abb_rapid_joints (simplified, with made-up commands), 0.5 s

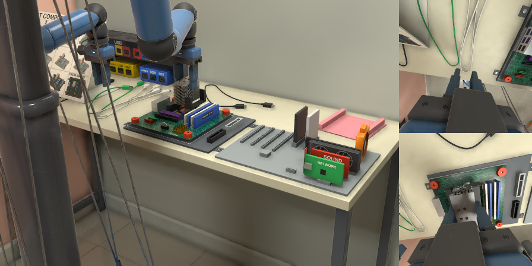R joints -24 11 86 0 -96 24, 470 -37 939, 1 1 -100, 0 -100 -1, 45. L joints 2 -14 112 0 -98 -2, 349 225 934, 0 0 -100, 0 -100 0, 26. Torso joints 845. Base. Camera -798 -1001 1489, 74 53 -42, 58 -82 -3
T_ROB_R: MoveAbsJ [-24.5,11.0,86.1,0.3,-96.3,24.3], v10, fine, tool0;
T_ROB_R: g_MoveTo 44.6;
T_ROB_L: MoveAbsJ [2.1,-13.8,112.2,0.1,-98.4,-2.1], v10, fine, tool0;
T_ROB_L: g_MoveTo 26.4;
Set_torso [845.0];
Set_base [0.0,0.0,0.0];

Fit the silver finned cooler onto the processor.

T_ROB_R: MoveAbsJ [-24.4,11.3,82.7,0.4,-93.6,24.2], v30, fine, tool0;
T_ROB_R: g_MoveTo 33.6;
T_ROB_L: MoveAbsJ [2.0,-13.5,111.8,0.1,-98.5,-2.0], v10, fine, tool0;
Set_base [-0.1,-0.1,0.0];
